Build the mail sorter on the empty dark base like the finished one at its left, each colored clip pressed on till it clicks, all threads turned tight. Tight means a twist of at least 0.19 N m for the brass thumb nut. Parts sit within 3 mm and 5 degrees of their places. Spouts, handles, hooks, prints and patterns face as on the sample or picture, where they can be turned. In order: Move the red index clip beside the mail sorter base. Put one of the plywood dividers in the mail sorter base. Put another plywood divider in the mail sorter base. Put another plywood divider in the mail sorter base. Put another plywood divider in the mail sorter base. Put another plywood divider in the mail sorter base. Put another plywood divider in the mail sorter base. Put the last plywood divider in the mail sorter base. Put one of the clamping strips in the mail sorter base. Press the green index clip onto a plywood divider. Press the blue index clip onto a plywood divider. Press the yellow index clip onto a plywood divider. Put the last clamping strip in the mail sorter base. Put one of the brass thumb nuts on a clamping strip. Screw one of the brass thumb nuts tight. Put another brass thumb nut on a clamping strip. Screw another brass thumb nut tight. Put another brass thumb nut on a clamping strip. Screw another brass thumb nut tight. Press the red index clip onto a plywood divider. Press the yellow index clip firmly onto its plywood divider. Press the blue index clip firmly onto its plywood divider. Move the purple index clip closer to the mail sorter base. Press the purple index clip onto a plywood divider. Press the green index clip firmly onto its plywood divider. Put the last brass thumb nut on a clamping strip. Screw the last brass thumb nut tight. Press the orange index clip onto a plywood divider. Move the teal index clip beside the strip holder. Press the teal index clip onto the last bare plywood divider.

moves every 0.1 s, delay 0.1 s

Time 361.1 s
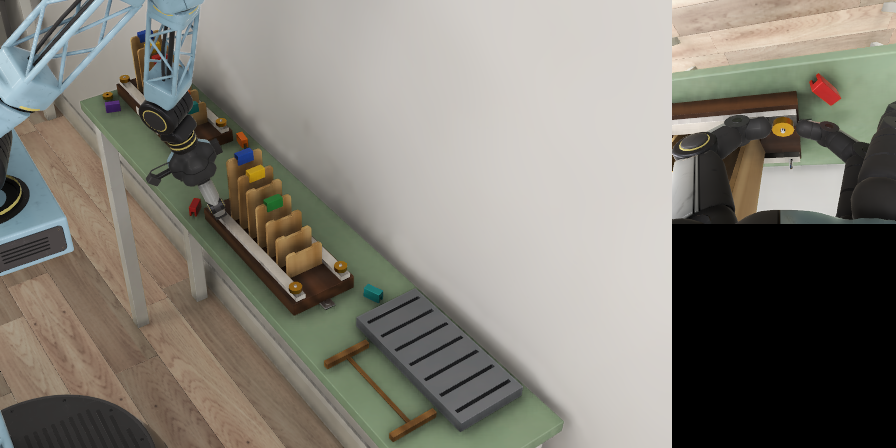C540 R437812639526596512457500590025t500474658i530623658m500522660r470622659e434640587

Rt500499500m500495500
Rm500495500
R500500500500501500500t500502498i500501499m500495497r500502498
R500500500500508500500t500510495i500498501m500485491r500499501
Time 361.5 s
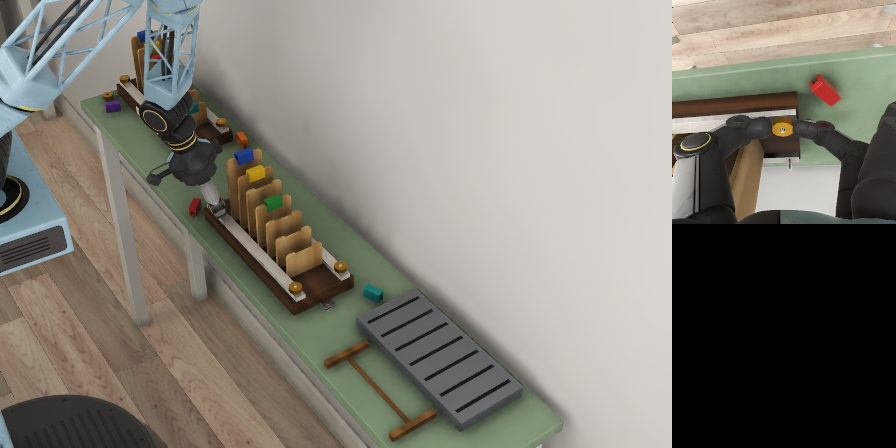C540 R437812639526596512457501590022t500474658i530623658m500519661r470622659e433640587

R500500500500515500500t500517491i500495504m500475484r500496504
R500500500500519500500t500519490i500492506m500472481r500492506
R501499500500519500500t500519490i500493505m500470481r500491507
R501499500500513500500t500519490i500495503r500492506
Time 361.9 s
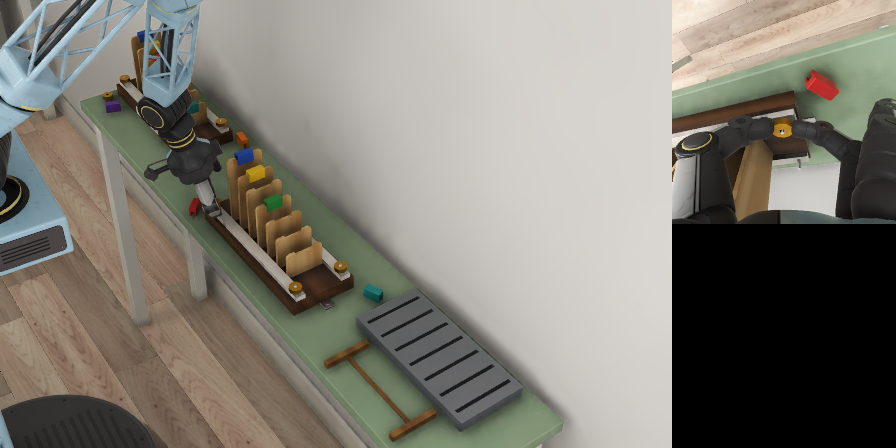C540 R437812639527596506479500598017t500477657i530610669m500518659r470615665e434641589

R501498500500506499500i500499501r500492505
Ri500501499r500494504
Rr500494503
R502499500500501500500r500494504
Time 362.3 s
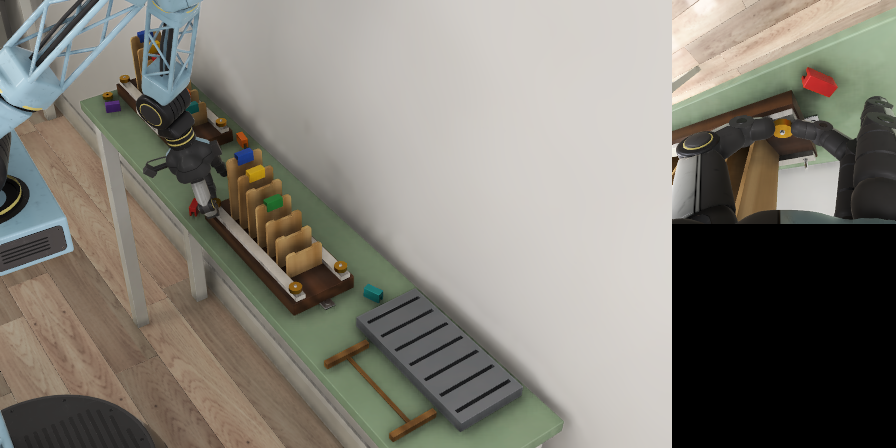C540 R437812639528596505484500599017t500477658i530605672m500518660r470607671e434641590

R502499500500507500500
R502498500500515500500r500495503
R502498500500519500500i500505497r500499501
R502498500500519500500
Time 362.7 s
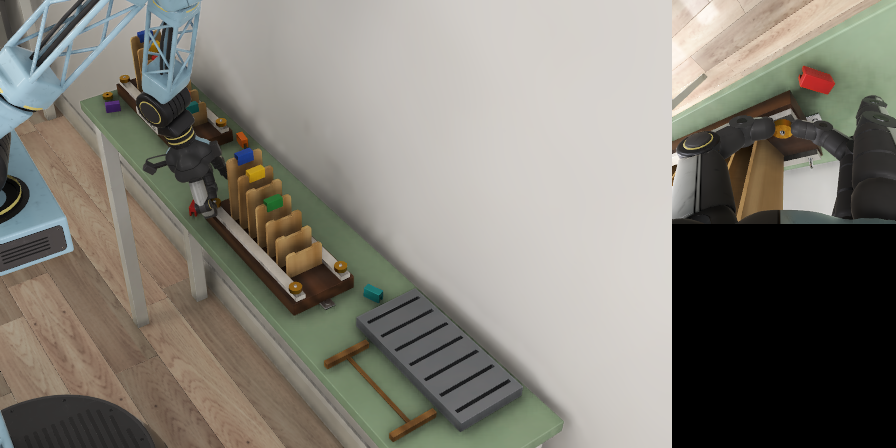C540 R436812639528596501499499600016t500478658i530603673m500517659r470601674e434642591

R503498500500513500500
Rt500518489r500504498
Rr500505497
hold
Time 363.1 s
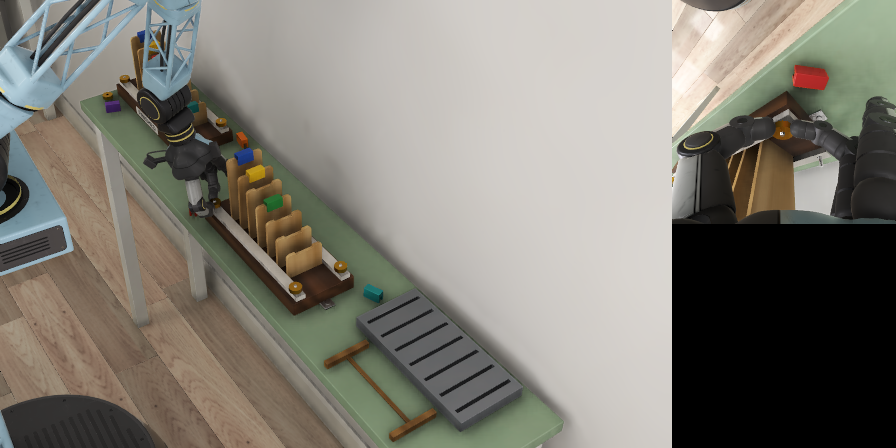C540 R436812640528596498509499600016t500478658i530608671m500517659r470605672e434642593

hold
hold
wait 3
R504498500500508499500
R504498500500515499500e502502502
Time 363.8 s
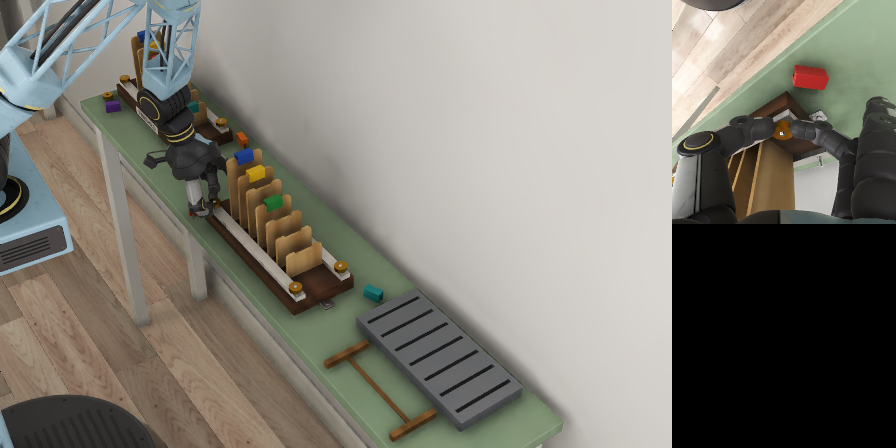C540 R436812640528596498509499600016t500478658i530608671m500517659r470607671e434642593

R505498500499518500500
R505498499499517500500
R506497498500511500500
R506497497500505500500
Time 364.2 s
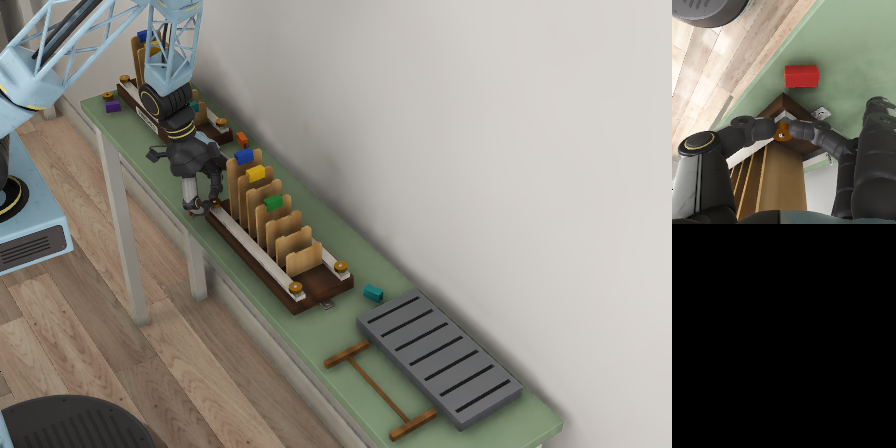C540 R436812640527596491532500595012t500480657i530608671m500515659r470608671e435644595

R506497496500502500500
hold
hold
Rt500512493m500479487
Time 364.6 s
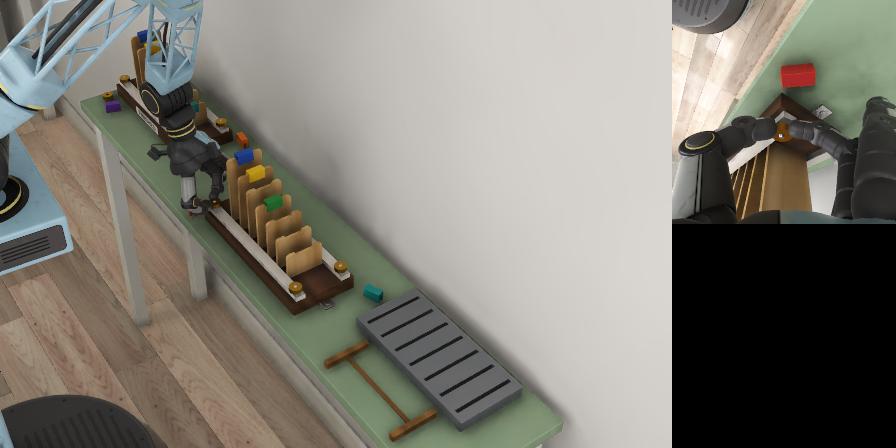C540 R436812640527596491533499594011t500480657i530608671m500515659r470608671e435644596

Rt500504498m500492497
R507497496t500499500m500499500
Rm500501500
R506498497t500499499
Rm500499499
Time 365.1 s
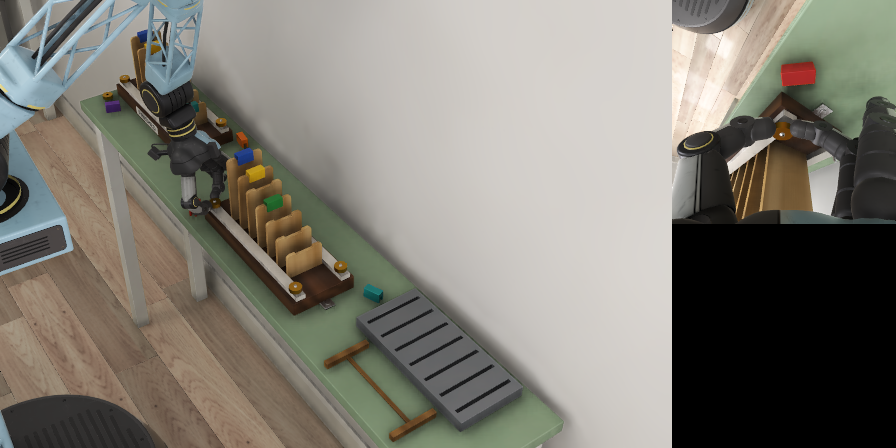C540 R436812640527596491534499594017t500478658i530608671m500518660r470608671e435644595

Rt500497499m500501499
Rt500494500i500506496m500506499r500506496
Rt500492501i500507495m500508499r500507495
Rt500492501m500508500
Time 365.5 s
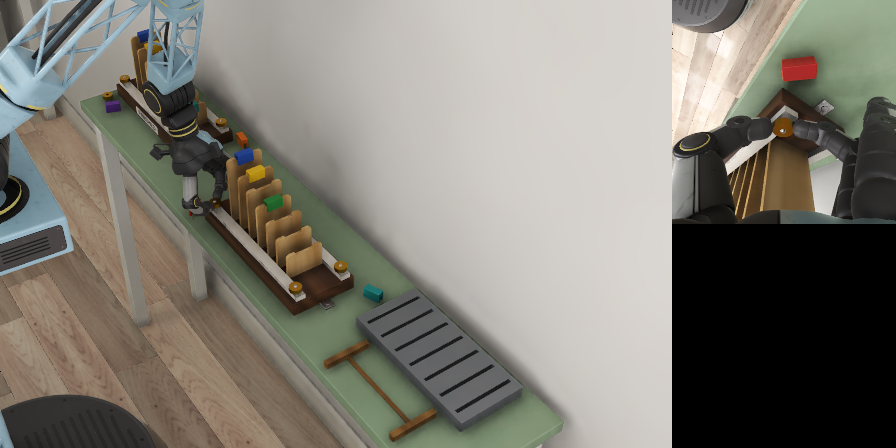C540 R437812639527596491534499594027t500473657i530611668m500523659r470611668e435643595

Rt500497501i500511491m500504501r500511491
Rt500501500m500500501
R500500500500499500500i500509493r500509493
R500500500500496501500i500509492r500509492
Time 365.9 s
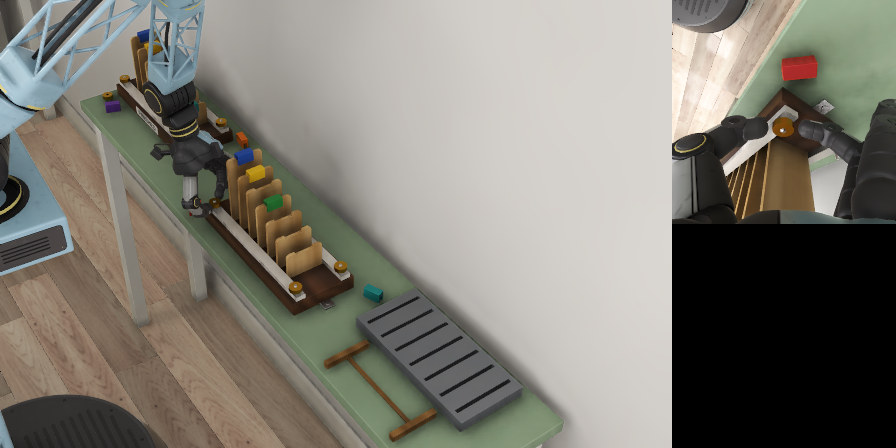C540 R437812639527596491534499594033t500470658i530617663m500527660r470617664e435643594

R500500499501493503500i500505496r500505496
R501499499501489505500i500503497r500504496
R501499499501485506500
R501499499501483507500
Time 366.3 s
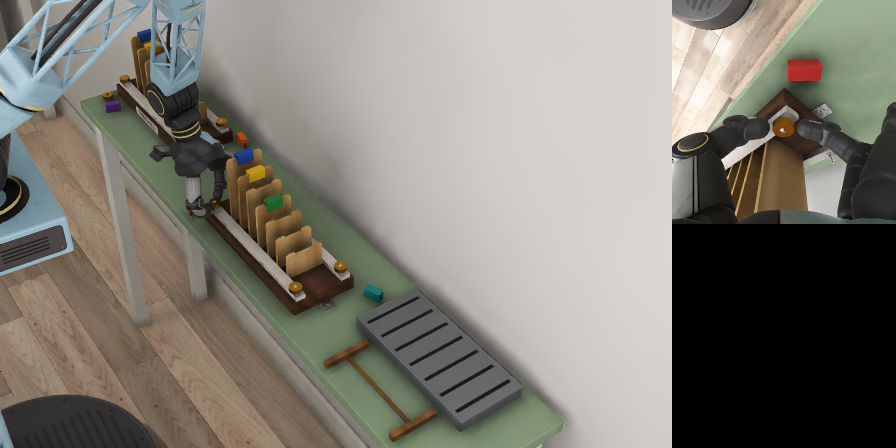C540 R437812639523597494522500597031t500471658i530624658m500526660r470624658e435643592

R501500499501483507500i500501499
R501500499501486506500
R501500500501490504500
hold
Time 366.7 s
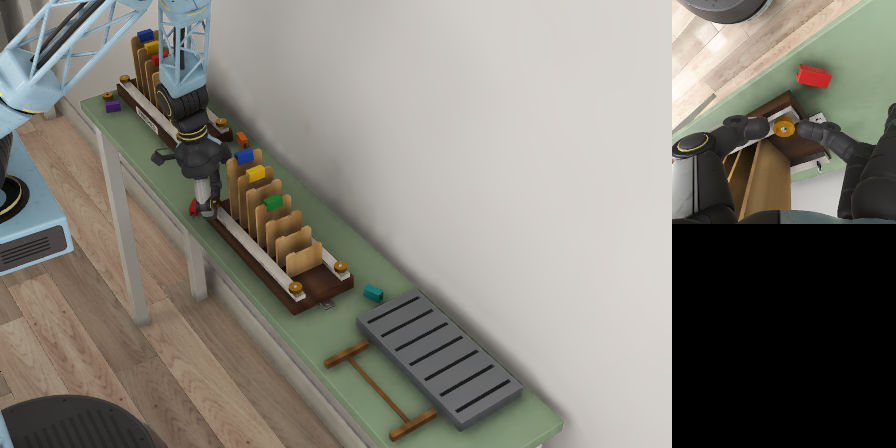C540 R438812639515599500499500600031t500471658i530624657m500526660r470625657e436642585

R500499500501499501500
hold
hold
R500500500t500502500m500498500
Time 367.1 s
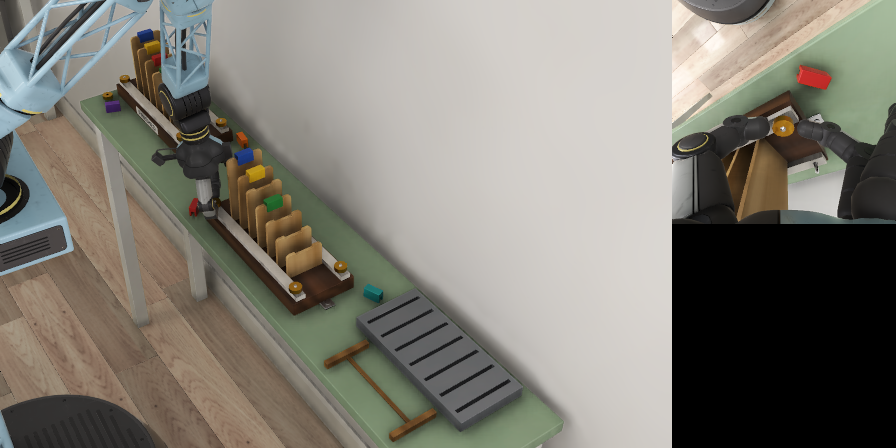C540 R438811639514599501498500600031t500471658i530624657m500526660r470625657e436642584

Rt500505500m500495500
hold
Rt500504500m500495500
Rt500503500m500495500
R500500500500501500500t500501499i500499501m500495498r500499501
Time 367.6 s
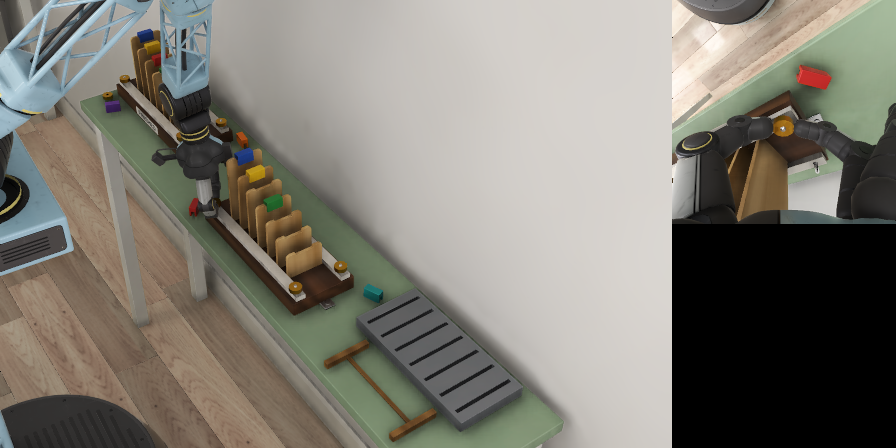C540 R438812639514599501498500600022t500475658i530624657m500521660r470625657e436642584

R500500500500507500500t500508495i500494505m500484491r500495505e502502499
R500500500500513500500t500515491i500493506m500474483r500493506
R500500499500512500500t500517490i500492506m500472481r500493506
R500499499t500519490i500492506m500471482r500492506
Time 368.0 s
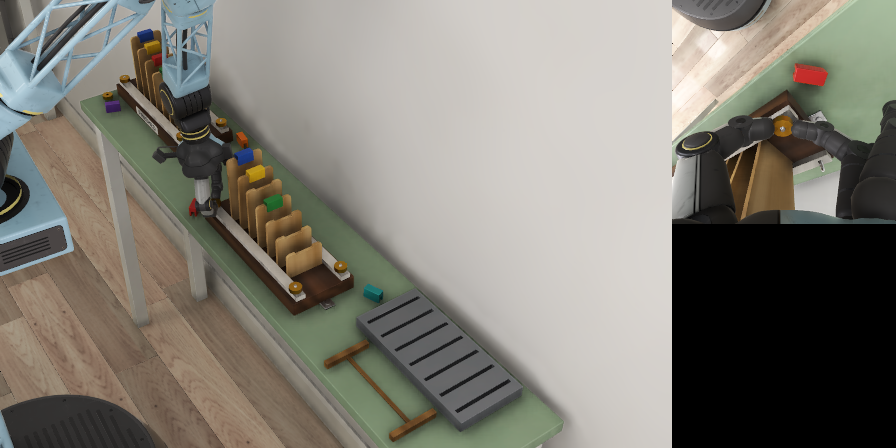C540 R438812639514599499511499599018t500477657i530618662m500518659r470619662e437642585

Ri500492506r500492506
Ri500492505r500492506
R500500500500501500500i500492505r500492505
R500500500500507500500i500492505r500492505
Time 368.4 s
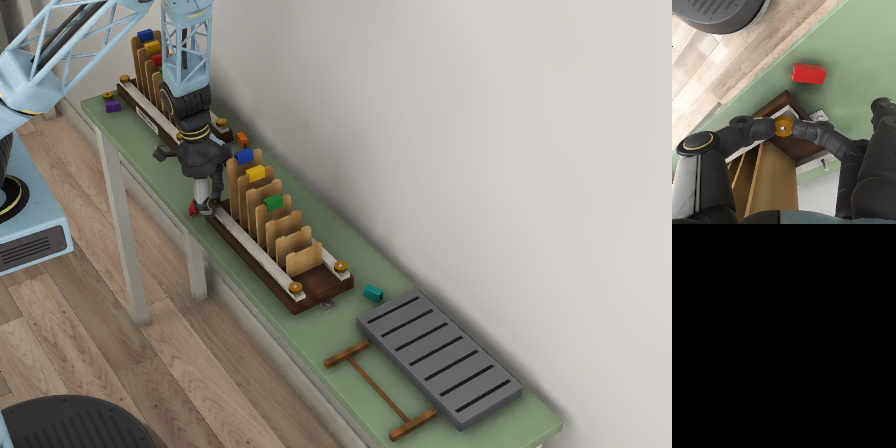C540 R438812639514599499512500599018t500478657i530610668m500519659r470611668e437642585

R500500500500512500500i500492505r500492505
R500500500500510500500i500492505r500492504
R501500500500505500500i500492504r500494503
hold
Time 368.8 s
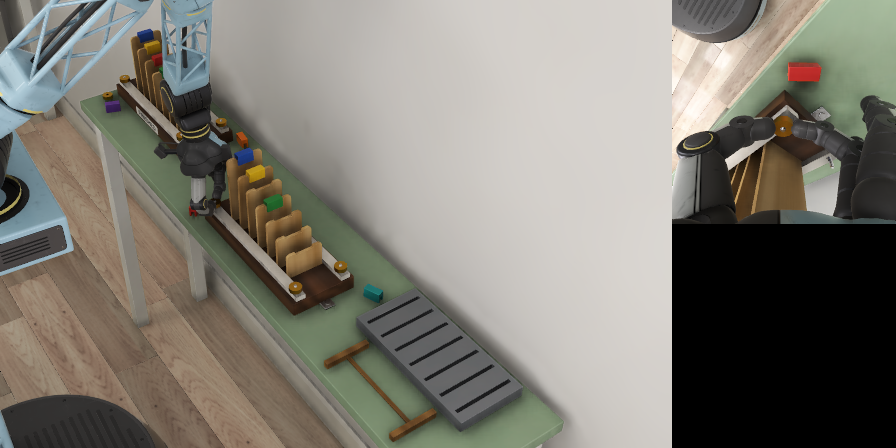C540 R437811639514599497523500597018t500478657i530599674m500519660r470600674e436642586

Rm500470481r500495502
R501500500500502500500i500497501
R501500500500508500500
R501500500500514500500
R501500500500512500500
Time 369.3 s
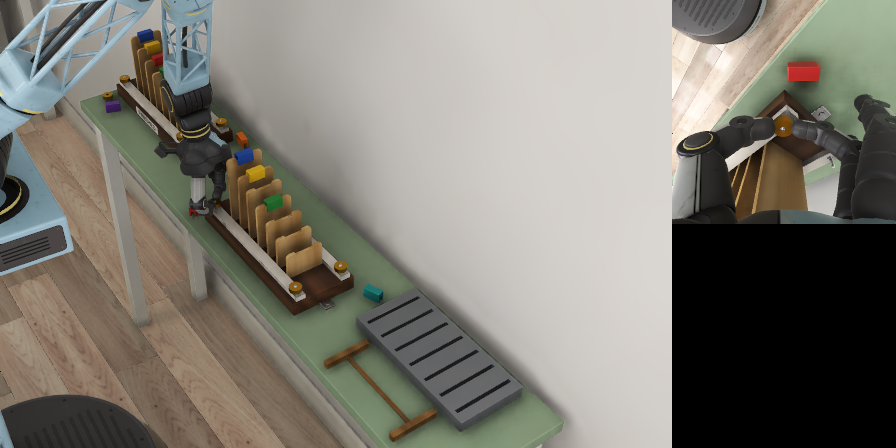C540 R437811639513599496528500596018t500478657i530595676m500519660r470596676e436642586

hold
hold
Rt500514492m500476486
Rt500505498m500491496
Rt500499500m500499500
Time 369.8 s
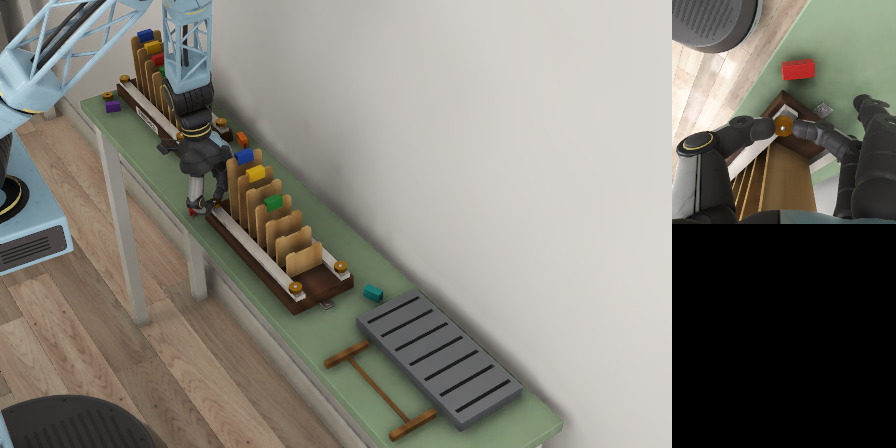C540 R438811639513599496534500594018t500478657i530594676m500519660r470595676e436642586

Rm500501500
Rt500499500
R500501500t500499500m500501500
Rt500497500m500502500
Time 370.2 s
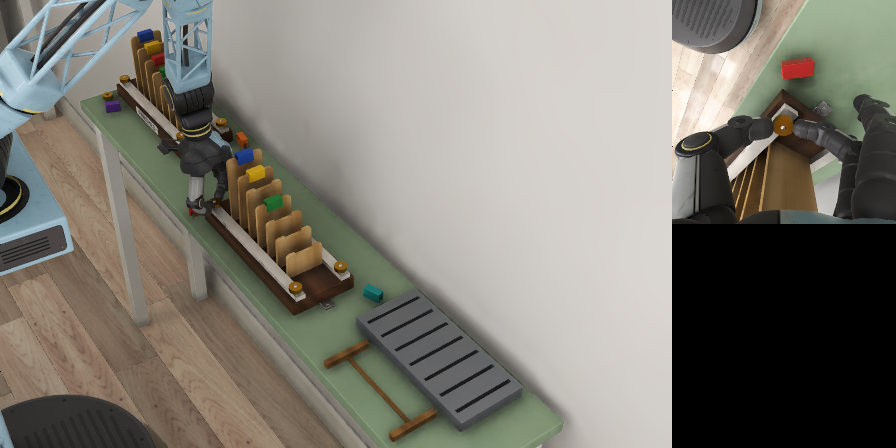C540 R438811639513599495535500594021t500476658i530594676m500521660r470595676e436642586

Rt500494500i500510495m500506500r500510495
Rt500494500i500519489m500506499r500517491
Rt500496501i500520489m500504500r500517490
Rt500500501i500519487m500501500r500516489
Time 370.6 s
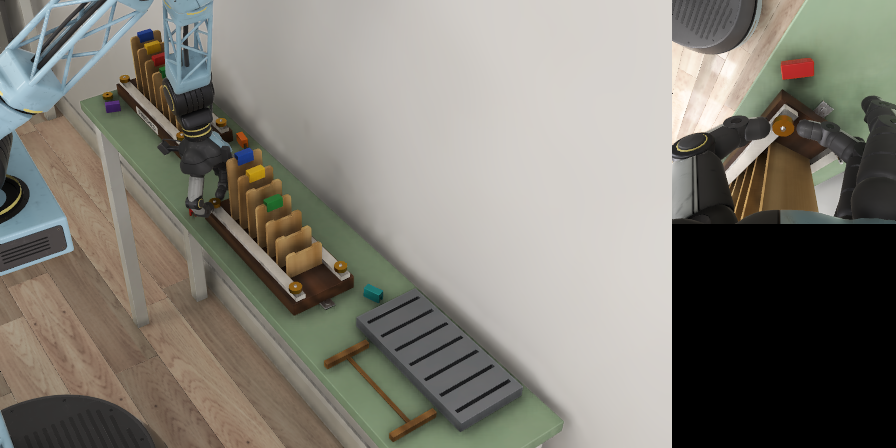C540 R438812639513599495536500593032t500471657i530606670m500526660r470607670e436642587

Ri500512491r500514490
R500499500t500499500i500509493m500501500r500511492
R499494500t500496500m500504500e498497495
R497489502500499501500t500494500m500506500r500502498
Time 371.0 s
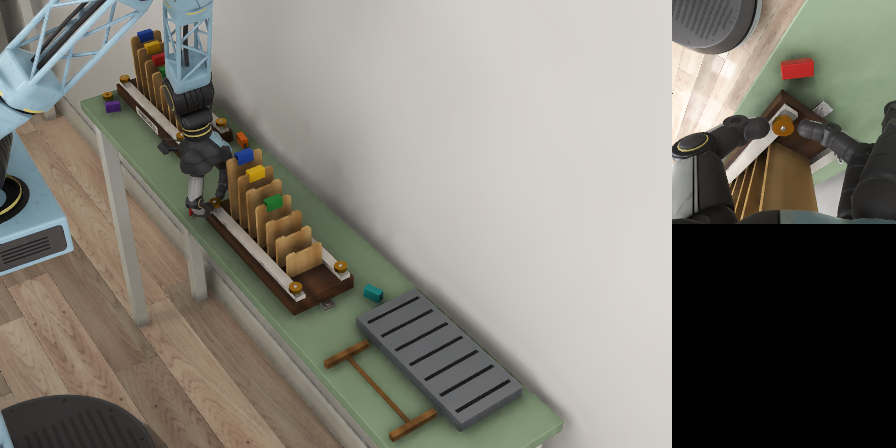C540 R438811639513599495536500593034t500470658i530624658m500528660r470624658e436642586

R489491507501495503500i500501499r500501499
R480497514502491506500r500502498
R473502518502489508500r500504497
R473503518502489508500e513514498
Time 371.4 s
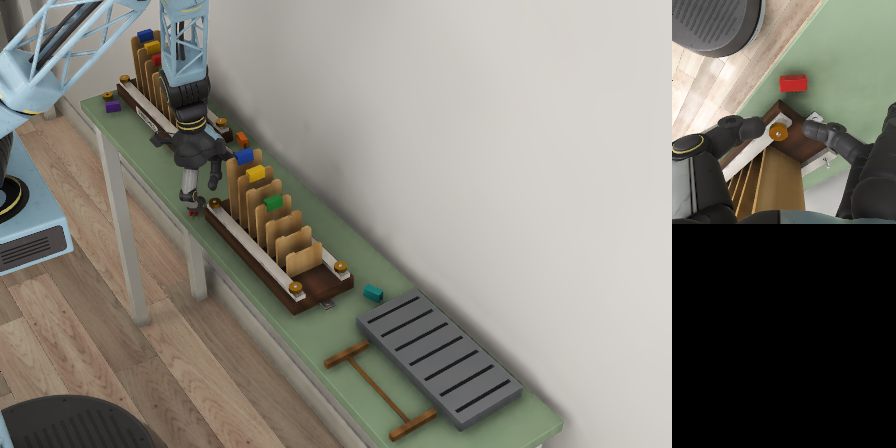C540 R430809644507600498526500597043t500466658i530625657m500532660r470623659e436642585

R481507512502492506500r500502498
R490510506
R497508502501499502500
hold
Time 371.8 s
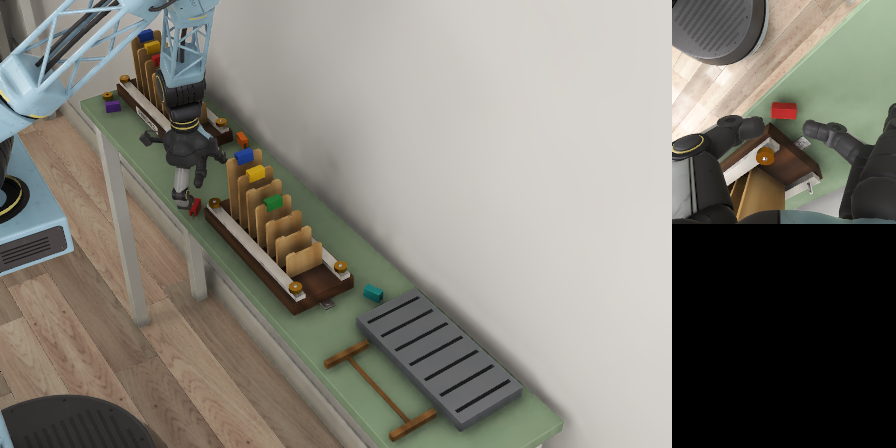C540 R425812648501600500518500598044t500465658i530625657m500533660r470625657e440647586

hold
hold
R500506500
R500512500500500499500t500504500m500498500
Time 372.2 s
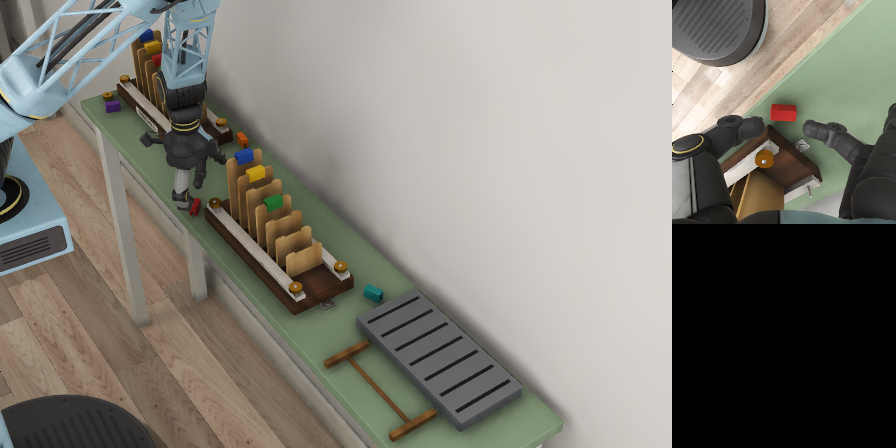C540 R425812648501600500518500598044t500465658i530625657m500533660r470625657e441647585

R500516500t500507500m500495500
R500514500
R500509499t500505500m500495500
Rt500503500m500495500
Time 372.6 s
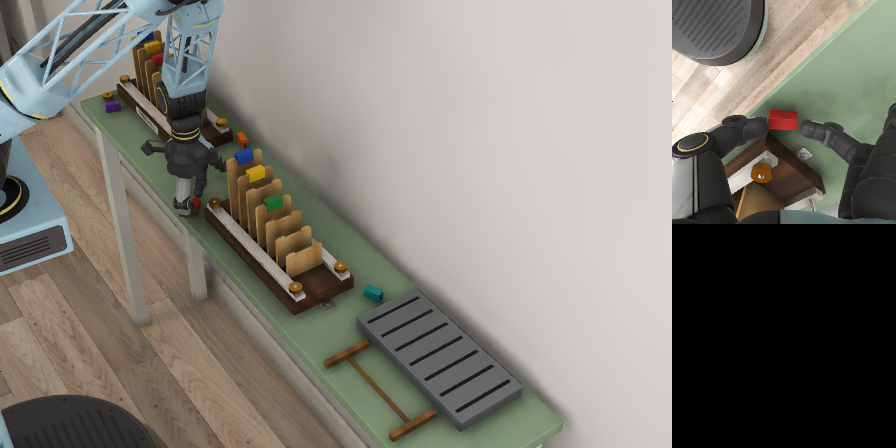C540 R425818648501600500518499598034t500471658i530625657m500528660r470625657e442650589

R500500500t500498500m500495500
Rt500500499i500499501m500495498r500499501
Ri500496503r500496503
Rt500504499i500495504m500495498r500495504
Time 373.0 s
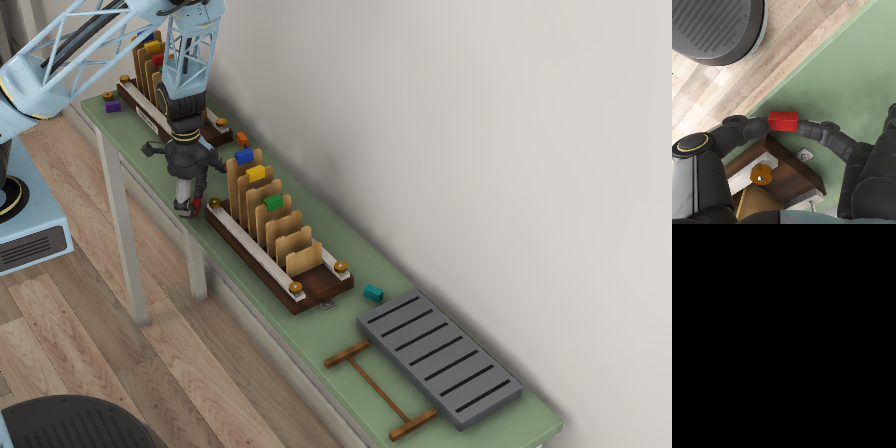C540 R425818648501600500518499598031t500470658i530624658m500525660r470624658e443651590

Rt500504499i500495504m500496499r500495504
Rr500497503
R500499500i500498502
R500494500r500498502
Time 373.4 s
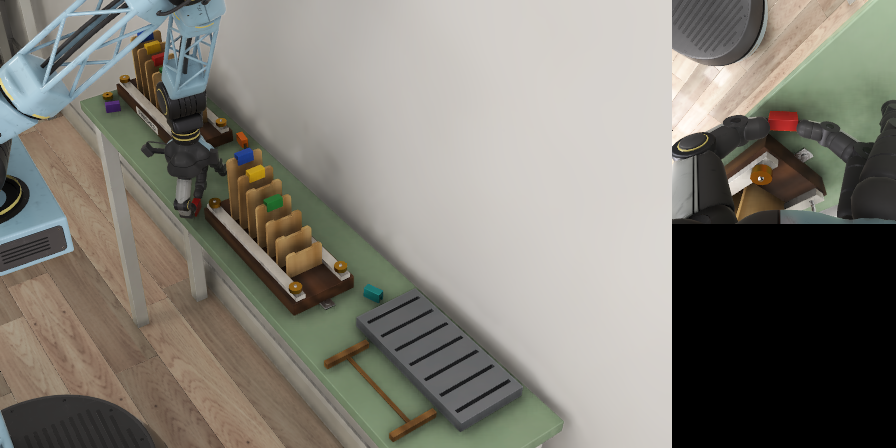C540 R425818648501600500518499598030t500471658i530619662m500525660r470619662e443651590

R500488499
R502480497500502500500t500504499i500498501m500495498r500500499e493486484
R505472496500504500500e489482478
R509463493500507500500t500505498i500498501m500493497r500499501e483475470
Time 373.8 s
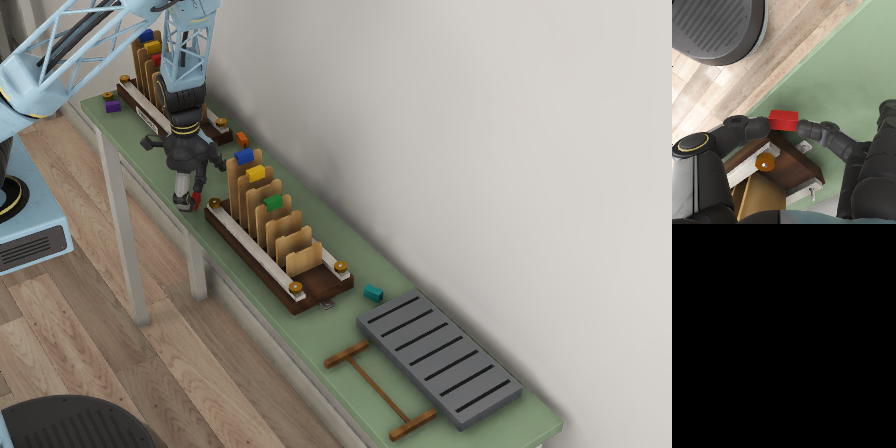C540 R426811646502600500521499598029t500472658i530617663m500525660r470618663e439645584

R511456490500510500500t500506498i500498501m500492497r500498502e478470465
R513452488500512500500t500506497i500498502m500491497r500496503e474469461
R514450487500512501500t500507497i500498502r500498502e471470461
R514450487500512501500i500498502m500490496r500498501e468472462
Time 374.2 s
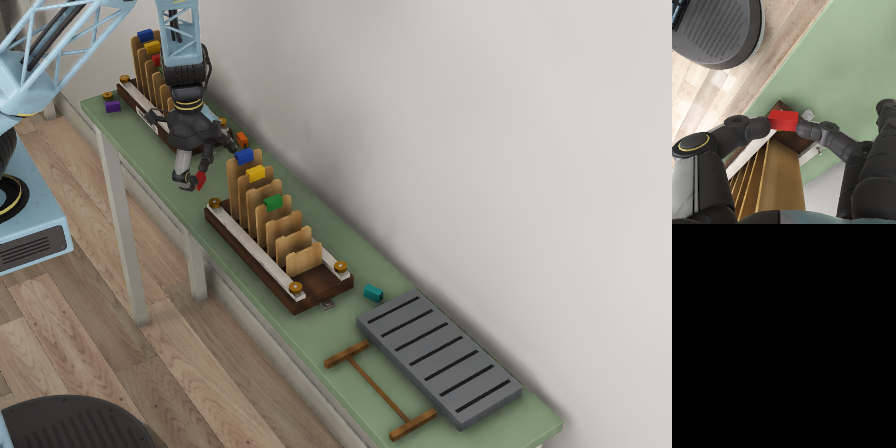C540 R430794642502600500533499594029t500472658i530615664m500524660r470615665e432636573

R515449487500512500500t500508497m500489496r500497502e467473465
R517452487500513500500t500509496i500498501m500488495r500501499e468477468
R520456486500513501500e470481472
R528468483500514501500t500510495i500498501m500487494r500507495e479489477
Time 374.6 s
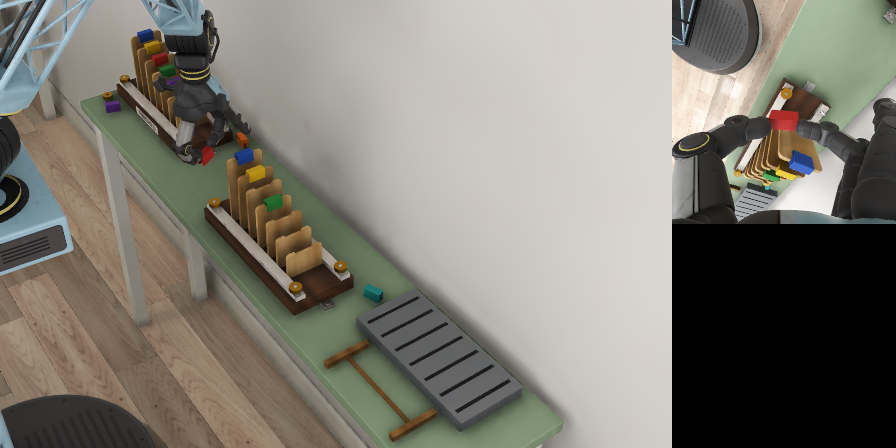C540 R437772636502600500551499586029t500472659i530612666m500524660r470612668e415622556

R536479481500514500500e490496481
R543490479499514500500i500498502m500485494e501503484
R545497478499514500500e507507487
R542507478500515500500t500512494i500497502m500484493r500499500e513510491
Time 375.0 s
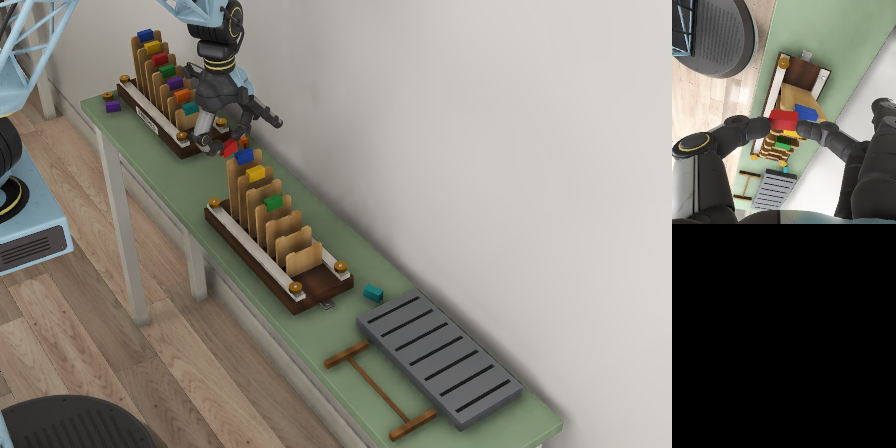C540 R453766627502600499567499574029t500472659i530611668m500524660r470616664e413622549

R536515480500515500500e516511495
R529521484500514500500m500482492r500499501e517512499
R522522488500511499500t500513493i500498501r500495504e515511502
R512519493500507499500i500498501m500481491r500494504e512508503
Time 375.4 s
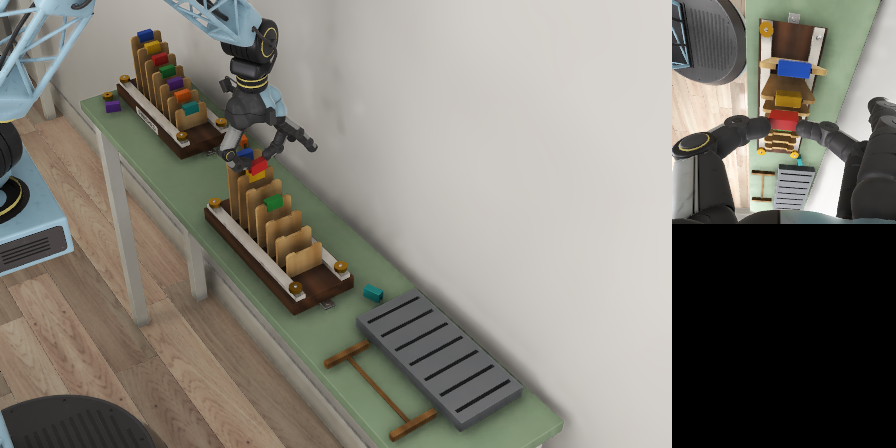C540 R466773620501600500580500559029t500472659i530608669m500524660r470615665e420628547

R505515496t500514493i500498501m500480491r500499501e508505504
R501508499500501499500e504502503
R499503500t500515492i500498501m500479490r500505496
hold
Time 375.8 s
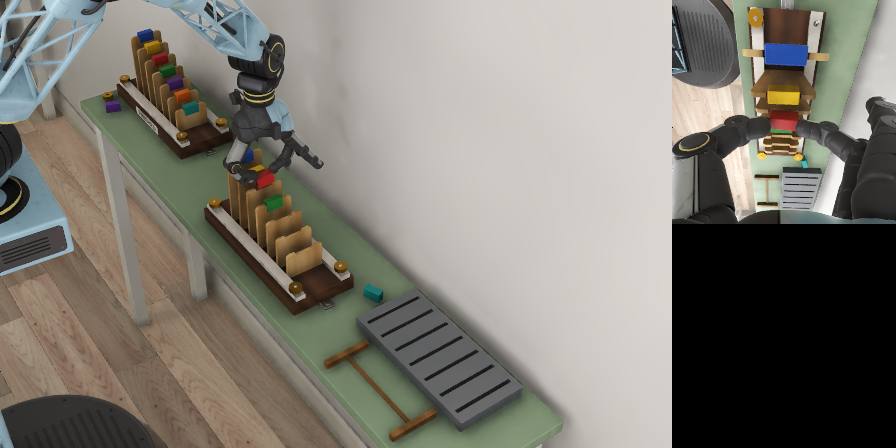C540 R467777620501600500582499557028t500472659i530606670m500524660r470612668e423629548

Rt500516491i500497502m500478488r500501499
hold
R499502501499499500500t500517491i500497502m500476488r500504497
R499504501499499501500
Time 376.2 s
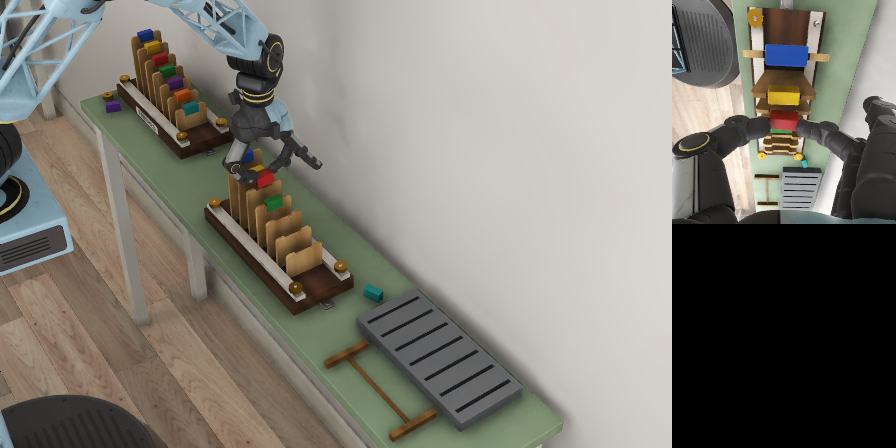C540 R467778620502600499582499557028t500472659i530603672m500524660r470608670e423629549

R499506501499499501500t500518490i500498501m500475487r500503498
R500507500
R499508500t500519489i500497501m500474485
R499508501
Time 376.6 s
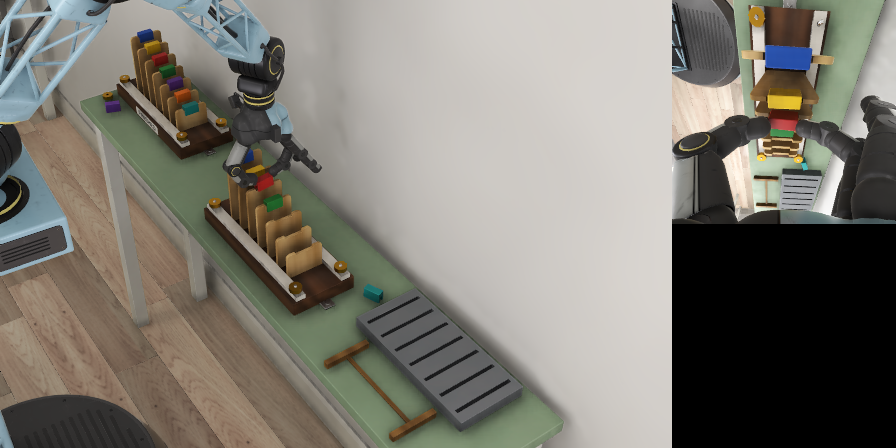C540 R467781620501600498581500558028t500472659i530601673m500524660r470609670e425631550

R500505500i500498501m500472484r500501499
hold
R500500500t500520488i500498501m500471484
hold
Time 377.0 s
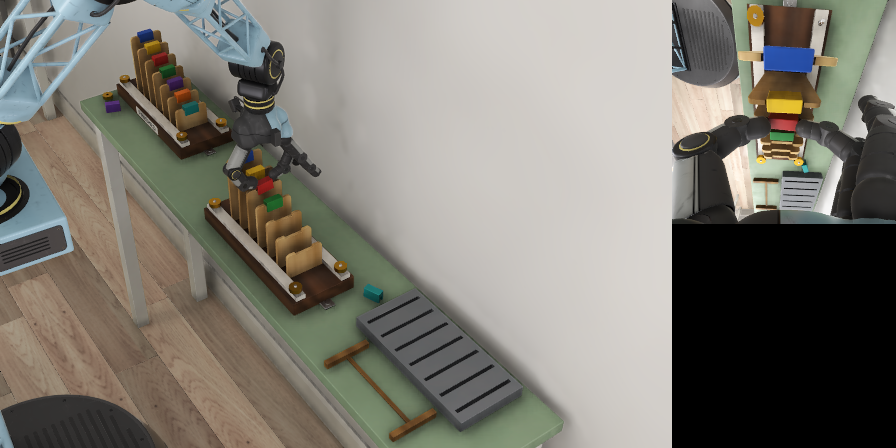C540 R467782620501600498581500558028t500472659i530598674m500524660r470606672e426631550

R500501500t500521487i500497501m500470482r500503498
R500504500
R499508500
R499511501t500522487i500498501r500502498
R500513500
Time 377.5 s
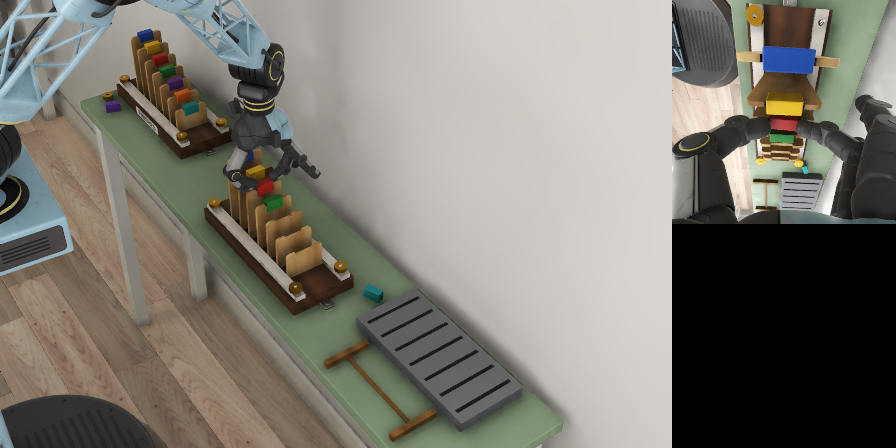C540 R467783620501600498581500558029t500473658i530596675m500525660r470606672e427632551

R501513500t500520490m500468481
hold
R501507500
R501502500e501503496
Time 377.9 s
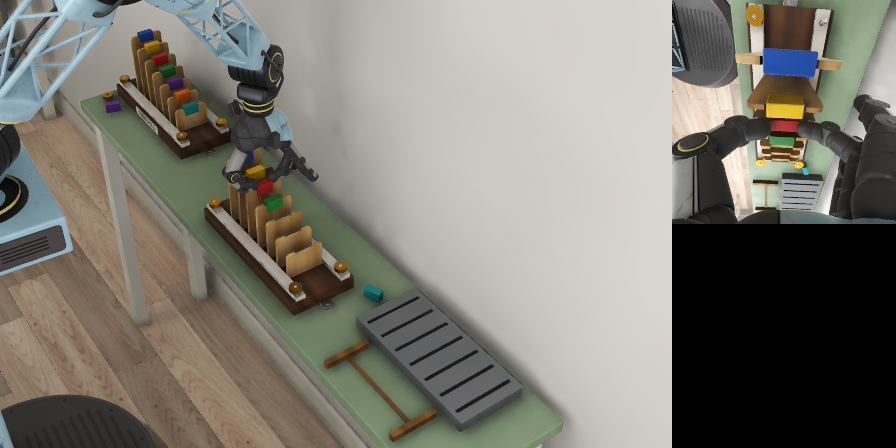C540 R467784620501600498581500558029t500472656i530595676m500525660r470602674e427632551

R501498500e499501496
R500495499
R500495500
hold
